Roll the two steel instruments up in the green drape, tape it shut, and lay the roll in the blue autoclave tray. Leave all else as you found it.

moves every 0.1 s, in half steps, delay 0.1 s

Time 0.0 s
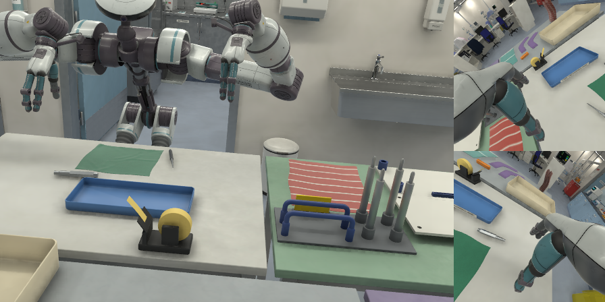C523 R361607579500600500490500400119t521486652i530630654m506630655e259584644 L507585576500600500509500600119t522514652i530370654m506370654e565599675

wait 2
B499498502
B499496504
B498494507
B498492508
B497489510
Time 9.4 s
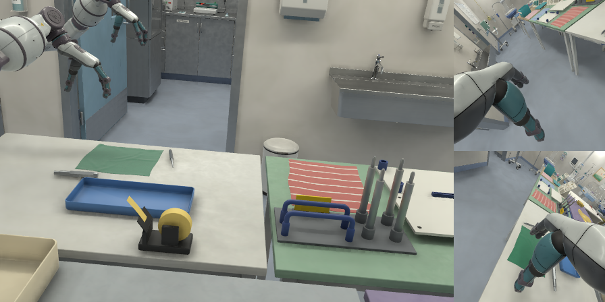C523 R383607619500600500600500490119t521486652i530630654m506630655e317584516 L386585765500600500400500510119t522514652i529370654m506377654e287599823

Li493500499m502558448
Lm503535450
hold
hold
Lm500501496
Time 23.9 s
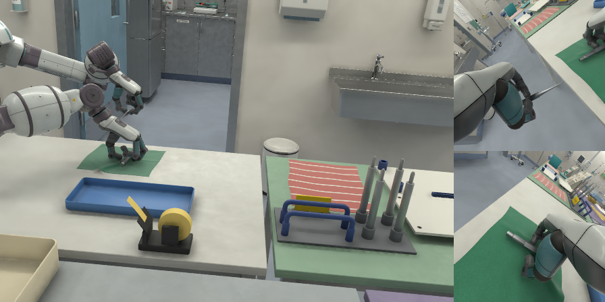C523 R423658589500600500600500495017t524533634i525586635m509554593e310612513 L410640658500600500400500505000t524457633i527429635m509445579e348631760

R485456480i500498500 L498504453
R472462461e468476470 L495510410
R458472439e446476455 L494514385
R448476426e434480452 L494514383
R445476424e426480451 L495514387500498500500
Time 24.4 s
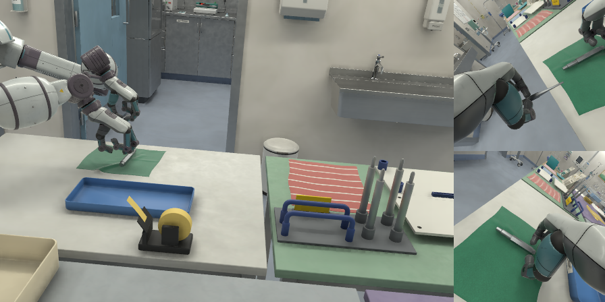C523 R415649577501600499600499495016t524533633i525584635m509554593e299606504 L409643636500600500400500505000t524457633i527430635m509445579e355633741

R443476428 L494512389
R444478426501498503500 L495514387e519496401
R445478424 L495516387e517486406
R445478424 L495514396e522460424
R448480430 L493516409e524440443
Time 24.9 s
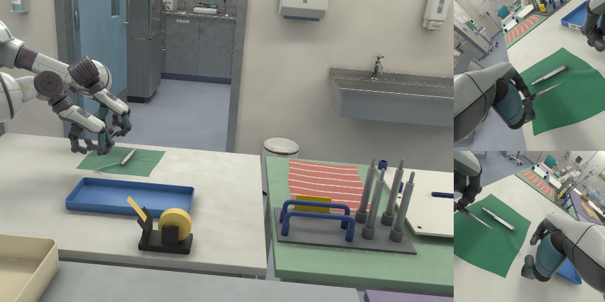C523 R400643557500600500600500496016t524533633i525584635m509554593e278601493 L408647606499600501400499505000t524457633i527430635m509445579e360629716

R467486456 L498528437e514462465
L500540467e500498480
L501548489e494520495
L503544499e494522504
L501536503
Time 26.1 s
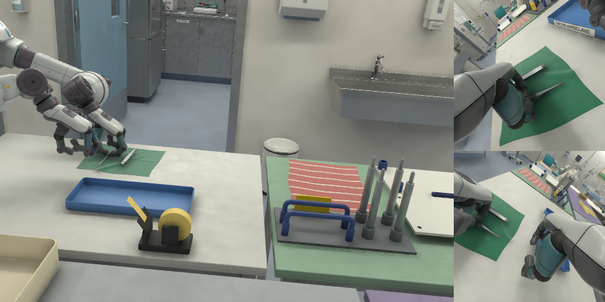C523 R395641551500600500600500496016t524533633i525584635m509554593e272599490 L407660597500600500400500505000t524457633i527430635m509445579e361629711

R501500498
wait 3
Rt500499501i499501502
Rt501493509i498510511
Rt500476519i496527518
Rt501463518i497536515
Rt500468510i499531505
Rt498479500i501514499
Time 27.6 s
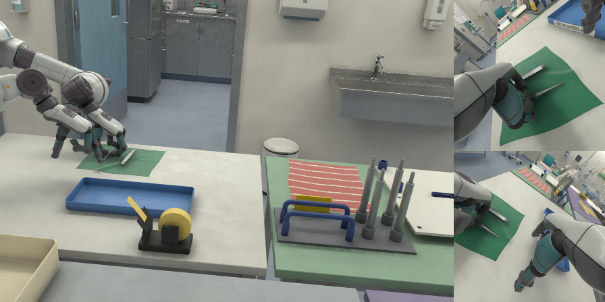C523 R395641551500600500600500496084t521487652i522628653m509554593e272599490 L407660597500600500400500505000t524457633i527430635m509445579e361629711

L499502502t500501500i500501500
L499500502i500499500
Lt500501500
Lt500501500i500499500
Li500498500
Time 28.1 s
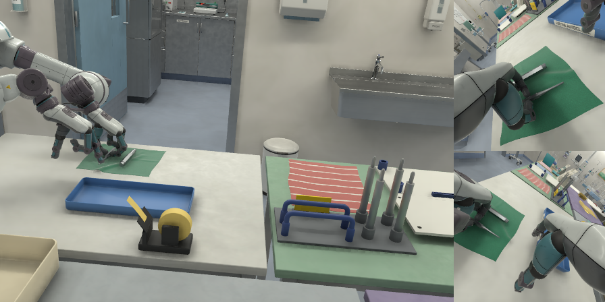C523 R395641551500600500600500496085t521486652i522629653m509554593e272599490 L407659597500600500400500505002t524459633i527428635m509445579e361629711

L500486500t500505500i499494500m500500501
L499464502t501506500i499493500m500501507
L494452517t500503500i499495500m500502509
L486454540t500499500m500501509e505478533
L478456562m500500507e502482558
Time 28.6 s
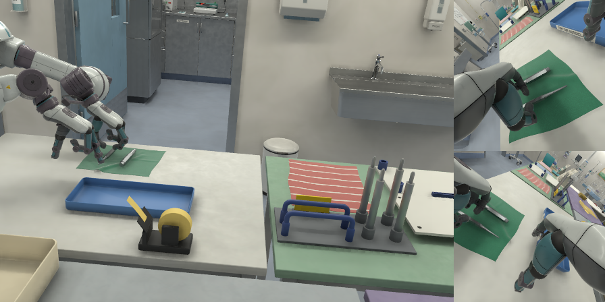C523 R395641551500600500600500496085t521486652i522629653m509554593e271599490 L406651601500600500400500505009t524463633i526421635m509447588e362625714

L473458578e498488572
L469464587m500499503e494494574
L471462588e492492575
L477472564e493492554
L488486530
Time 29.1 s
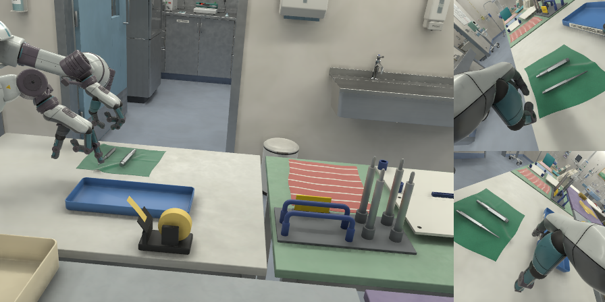C523 R395641551500600500600500496085t521486652i522629653m509554593e272599490 L399641622501600499400501505009t524462633i526421635m509446593e360623733

hold
hold
hold
hold
R499498502
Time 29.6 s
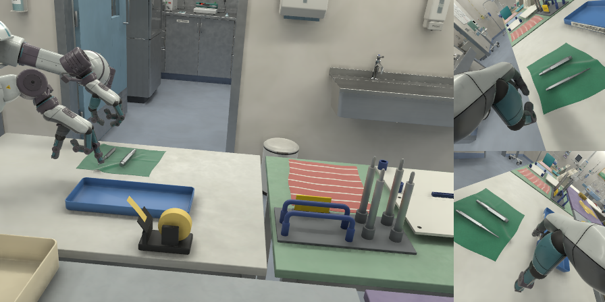C523 R395641551500600500600500496085t521486652i522629653m509554593e272599490 L398641622500600500400500505009t524462633i526421635m509445593e360623733

R499498502
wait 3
Lt500501501i500500502
Lt501506507i498492511
Lt501519518i496474519
Lt500537519i496463515
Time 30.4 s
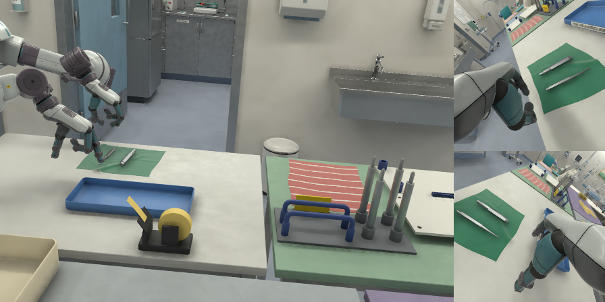C523 R395641551500600500600500496085t521486652i522629653m509554593e272599490 L398641622500600500400500505022t525470642i523409648m509445593e360623733

Lt498542511i498463505
Li500479500
Lt498514498i500489498
Lt498505498
Lt499503499
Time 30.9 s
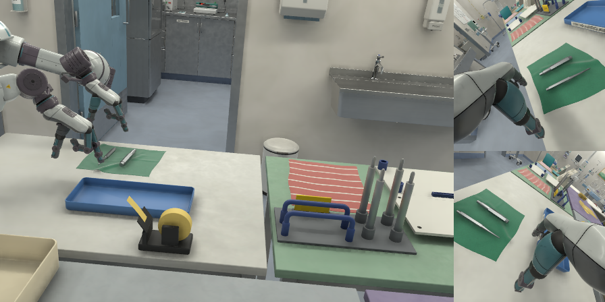C523 R395641551500600500600500496085t521486652i522629653m509554593e272599490 L398641622500600500400500505083t522512652i521372653m509445593e360623733

Li500499500
R500500504t500508502i500497501 L501500498t500493501i500509502
R502506514500496500500t500511502i500494502 L503506495500502500500t500488502i500513502
R504510526500494500500t500513501i499491501 L502510492500504500500t500487501i500514501
R505514531500494500500t500512500i499490501 L502514490500506500500t500488500i500511500
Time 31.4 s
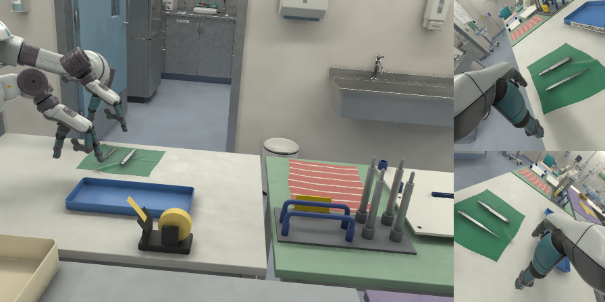C523 R395642553500600500600500497074t521495654i522624655m509554593e273600491 L399641622500600500400500506070t522505653i521382655m509445593e360624733

R505514531500496500500t500510500i500490500 L502514490500506500500t500490500i500510500
R505512528500496500500t500510500i500491500 L504512491500506500500t500490500i500510500
R504512530500494500500t500510500i500490500 L504512491500506500500t500490500i500510500
R504512530500494500500t500511500i500490500 L502512490500504500500t500489500i500511500
R504512530500494500500t500510500i500490500 L502512490500504500500t500490500i500511500
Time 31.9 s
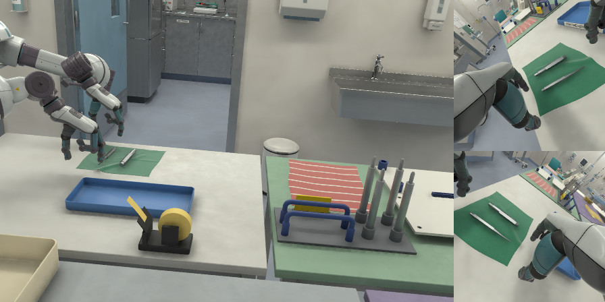C523 R397645562499600500600501502049t521512653i521607655m509554593e278602493 L399645619500600500401500511046t522488653i522399655m509445593e360625732

R505512531500494500500t500509500i500491500e518504508 L502512490500506500500t500490500i501510500
R505512527500494500500t500508500i500490500e516502508 L502510492498506499500t499491500i500505500
R502506514t500507500i500494500e507502503 L502506496t500501500
Rt501501499i501496499m500500499 Lt500498499i500506499m500500498
Rt500498500i500497500m499500500 L500498500500500500500t500499500i500502500m500500501
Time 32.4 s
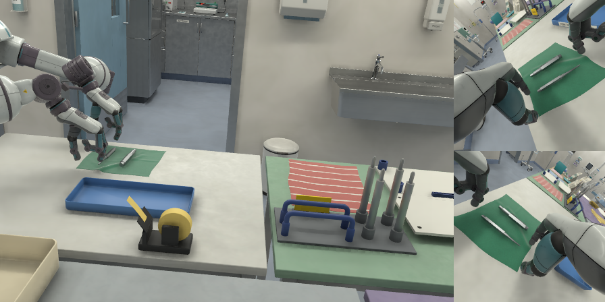C523 R398648568499600500600501507029t521525653i521594655m509554593e281603494 L400647617500600500401500515030t521478653i522409655m509445593e359626732

Rt500501500i500496500 Lt500495500m500500501
Rt500501500i500499500 L500500500t500497500i500502500m500500501
Rt501506499i501494499m500500499 Lt500499500i500499500
R501502498t500501500i500498500m501500500 L499502497t500499500i500499500
Rt500501500i500498500
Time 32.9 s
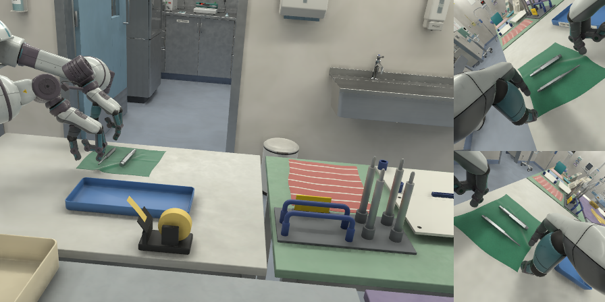C523 R398648568499600500600501506024t522527653i522589654m508554592e281603494 L400647617500600500401500515025t522474653i522412655m509446593e359626732

Rt500498500i500501500m500500501
Rt499500500i500501500
Rt500501500
hold
R497510503500502500500 L504512500500502500500
R492526507500506500500 L510526498500504500500
R492532507 L510532498500504500500
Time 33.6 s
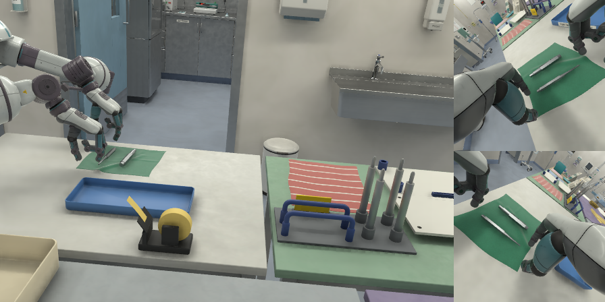C523 R397649568500600500600500505024t522527653i522589655m508554593e281604494 L400649617500600500401500516025t522473653i522411655m509446593e359627732

R495528506500504500500 L507528499500504500500
R498522504 L503524499
R499520502 L500518500e497504505
R500514500 L500514500e500500504
hold
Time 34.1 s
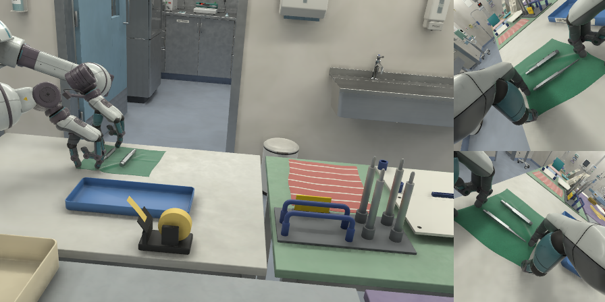C523 R396655569500600500600500503024t522527653i522589655m508554593e280606494 L402654616501600500402501518025t522473653i522410655m509446593e358629733

hold
Ri500499500
hold
R503510499t500503500i500496500 L503512499t500496500i500503500
R505508498t500504500 L506508501i501504500
R507508499 L509508500t500495500
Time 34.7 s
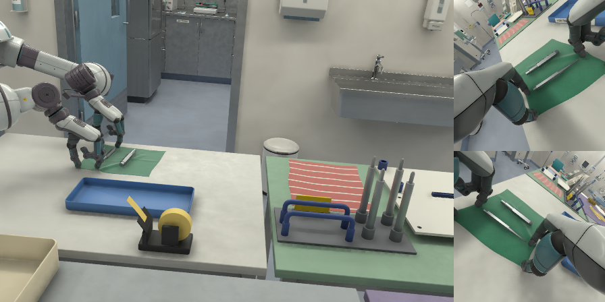C523 R396655569500600500600500503023t522528653i522589655m508554593e280606494 L402654616501600500402501518023t521472653i522411655m509446593e358629733

R507508499t500503500i501496500e507496503 L509508500t500496500i501504500
R507508499t500503500i501496500e507496503 L507508499t500496500i500504500
R509508500i500496500e507500503 L507508499t500496500
R509508500t500503500i500497500e507502503 L507508499t500496500i500503500
R507508499t499503500i500497500e505502503 L509508500t500496500i500503500
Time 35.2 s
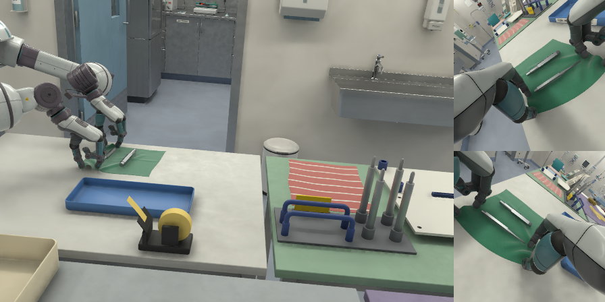C523 R398655569500600500600500503015t522533653i523582654m508554593e282606495 L404654616500600500402500518015t521467653i523417654m509446593e358628733

R507508499t499503500i500497500e505502503 L509508500t500495500i500503501
R509508500t500503501i500498501e505502503 L509508500t500495500i500503501
R509508500t500503501i500498501 L509508500t500495500i501503501
R509508500t500505500i500497501 L509508500t500495500i501504500
R510508498t500507499i500496500 L509508500t500495500i501504500
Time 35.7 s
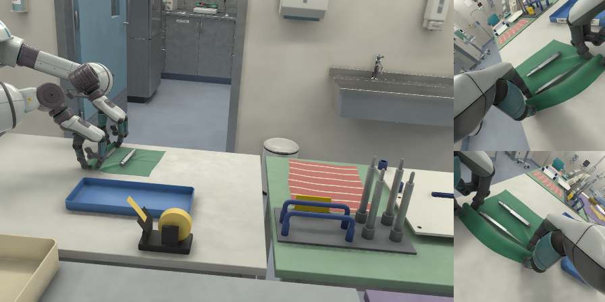C523 R400655569500600500600500503008t521537654i524576655m508554593e283606496 L406654616500600500402500518004t522460653i524425655m509446593e358628732

R510508498t500507499i500495500 L510508498t500495500i500504500
R510508498t500505500i500496500 L510508498t500495500i500504501
R507508499t500504500i500497500 L507508499t500494500i500504501
R505508498t500504500i500497500 L507508499t500494499i501504500
Rt500505500i500497501 Lt500494499i501505499
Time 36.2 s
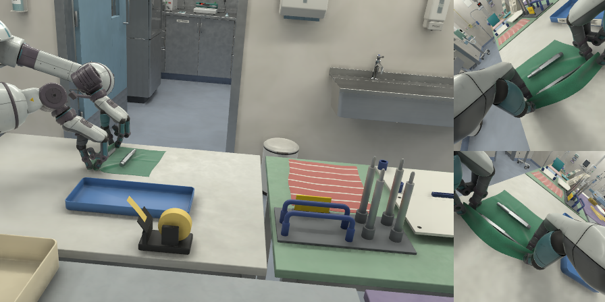C523 R402655569500600500600500503000t521544653i525569655m508554593e284606496 L407654616500600500402500518000t522454654i525433655m509446593e359628732

R503508499t500505500i500497501 Lt500494500i501505499
Rt500505500i501496500 Lt500497499i500503499
R503498499t500506500i501495499 L502500501t501482493i503518493m500500498
R504486500t500507499i500497499 L504486502t503468486i506532485m500501496
R504472500t501513496i502487496m500500499 L505472503t505460481i508539480
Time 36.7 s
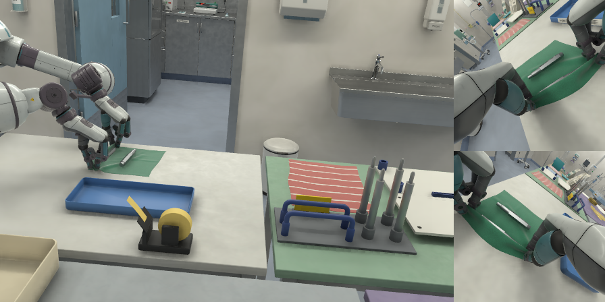C523 R402654568499600500600501503000t521547655i525566655m508554593e285606496 L408653616500600500402500518000t522453654i525434655m509446591e359627732

R504462500t503527489i505473489m500500496 L505462504t504461482m500500496
R509462500t505539481i508462480 L507464503m500500496
R514470498t505541480i508461479m500500496 L514470502m500500496
R513482495m500500496 L515482500m500500496
Rm500500496 Lm500500496
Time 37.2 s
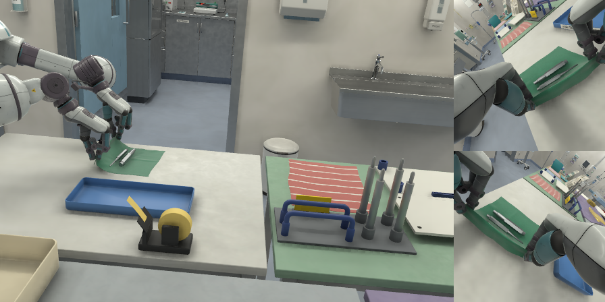C523 R405646568500600500600500503000t521547654i525564655m508554588e287604497 L410645617500600500402500518000t522453654i525435655m509446585e360623731

Rm500500496 Lm500500496
R500500500m500500496 Lm500500497
R500500500m500500496 L499500502m500499497
Rm501500496
Rm500501497 Lm500498499
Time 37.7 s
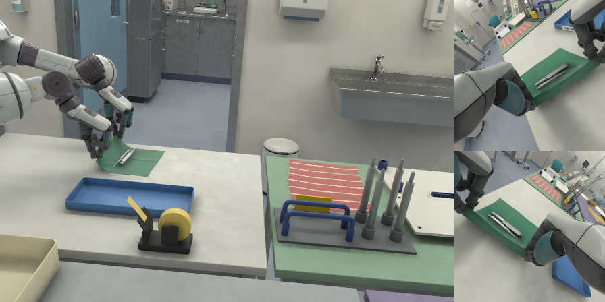C523 R405645568499600500600501503000t521547654i525564655m508554581e287604497 L411645617500600500402500518000t522453654i525435655m509445580e360623731

hold
Rm500501499
hold
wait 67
R503500499 L504500502
R521500497e513494506 L522500501e504490500
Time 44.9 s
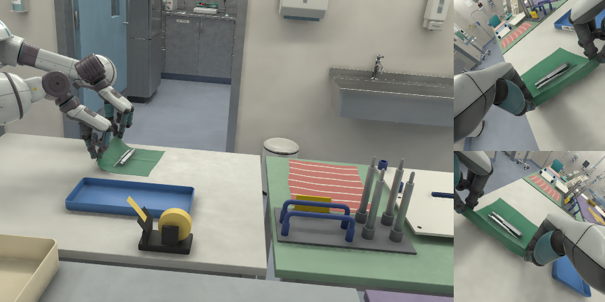C523 R405645568500600500600500503000t521548654i525564655m509556579e287604497 L411645617500600500402500518000t522453654i525435655m509444579e360623731

R543498493 L542498500e506486496
R553498491 L551498499e505486494
R554500492 L553498500
R552502493 L550502501
R547508493 L548508500
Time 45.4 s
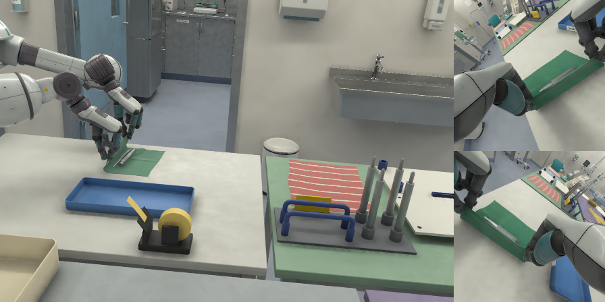C523 R416645567499600500600501503000t521548654i525564655m509556579e296604502 L422645616500600500402499518000t522453654i525435655m509444579e362620728

R545512494499500497500 L544512500
R541516492 L539514501
R533522495 L530520501
R523526497 L524526500
R516528499 L515528500
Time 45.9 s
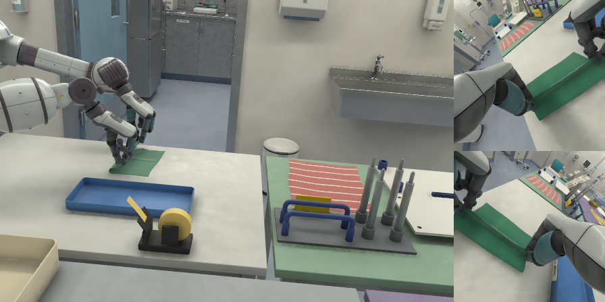C523 R427649566499600500600501503000t521548654i525564655m509556579e302607506 L431649615499600500402499518000t522453654i525435655m509444579e362621725

R512528499 L511526501
R505520498 L506516501
hold
hold
hold
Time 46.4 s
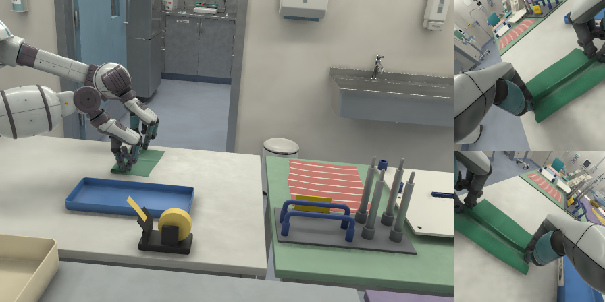C523 R429654566500600500600500503000t521548654i525564655m509556579e303609507 L433653615500600500402500518000t522453654i525435655m509444579e361623724

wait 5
Rt505540482i507462480 Lt504461482i507536481
Rt504528488i505475488m500499503 Lt503473489i505524489m500501503
Rt501506496i500497497m500498509 Lt501494497i501501498m500500507
Rt501492499i498515501m500501510 Lt500507499i498486501m500503511
Rt501490500i499513500m500501509 Lt499510500i498488500m500501510
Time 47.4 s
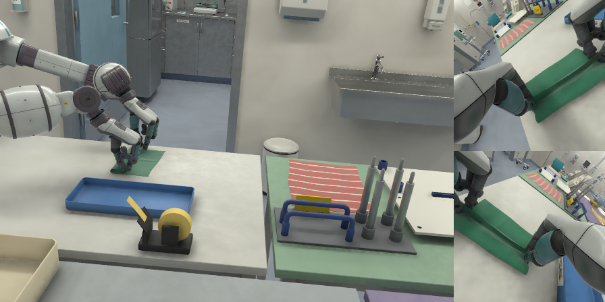C523 R429654566500600500600500503000t521548653i525566655m509554585e303609507 L433653615500600500402500518000t522452653i525433655m509445584e361623724

Rt501489501i499513500m500500506 Lt499511501i498489500
Rt500496500i500503499 Lt500504500i500497499
Lm500500501
R501496498i500498500e501490498 L500496500t500499500i500501500
R502480496 L503480503e505484504
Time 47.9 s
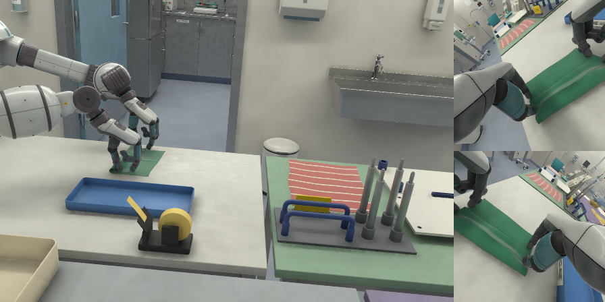C523 R429654566500600500600500503007t522538653i524578654m509554593e303608507 L433653615500600500402500518007t522461653i524422654m509446592e361623724

R502464492 L503464508e506476507
R499456488500502500500 L500454513500498500500e505476509
R492452483500506500500 L493454519500494500500e504480511
R480448476500512500500 L484446530500486500500e502478519
R473446472500518500500 L478446538500482500500e501478522
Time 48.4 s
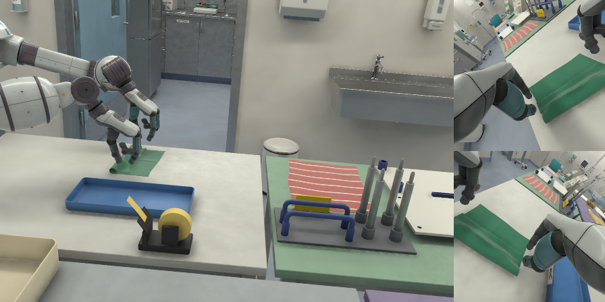C523 R428644563500600500600500500007t522538653i524577655m509554593e301603505 L433643619500600500401500515007t521461653i523423655m509446593e363617728

R480464482 L484466526500488500500
hold
hold
R503504499 L503504499
hold
